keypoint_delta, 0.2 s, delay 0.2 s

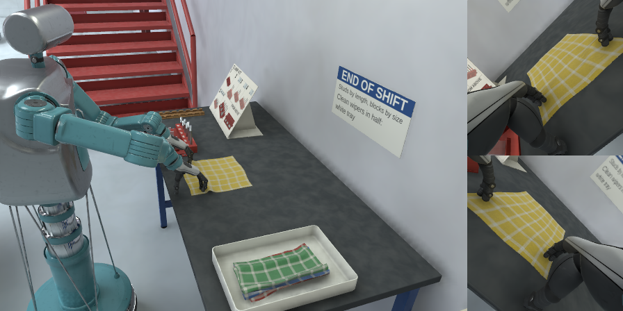R -155 816 1181, -5 100 -2, 94 5 33, 85, tips 15 -2 124, 21 96 126, 4 99 125. L -224 816 1381, -4 100 -2, -94 -5 -33, 84, tips 15 3 124, 21 -96 125, 4 -97 125. Base. Camera 834, 1 49 87, 100 -2 0

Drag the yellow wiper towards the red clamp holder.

R486502495504501502495501499t500500500i500500500m500498500 L487503495494500499502501502t500500500i500500500m500498500
